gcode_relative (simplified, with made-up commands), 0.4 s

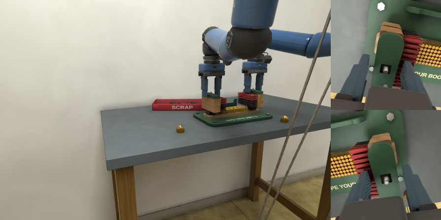R 470 -116 937, 0 0 -100, -3 -100 0, 49. L 473 98 936, 0 0 -100, -2 -100 0, 49. Base. Camera -252 552 1083, 92 -32 -25, -34 -94 -3

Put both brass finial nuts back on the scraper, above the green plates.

T1 G91 G1 X-8.4 Y-2.1 Z21.2 A0.0 B0.0 C3.0 S41.9
T2 G91 G1 X-3.7 Y9.0 Z22.7 A0.0 B0.0 C3.0 S41.9
